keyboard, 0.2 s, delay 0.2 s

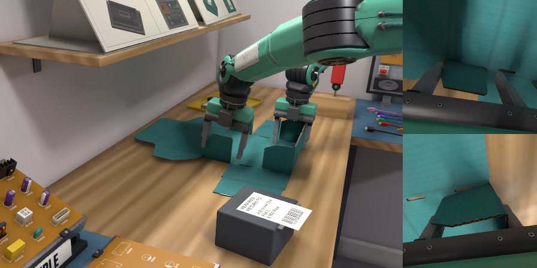R 279 454 1151, -5 100 -4, 93 3 -38, 74. L 73 426 1017, -13 99 5, 92 14 -35, 87. Base. Camera 468, 2 36 93, 100 -5 0

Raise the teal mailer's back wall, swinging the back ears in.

L> d13 r16 s5 k1 l2 x3
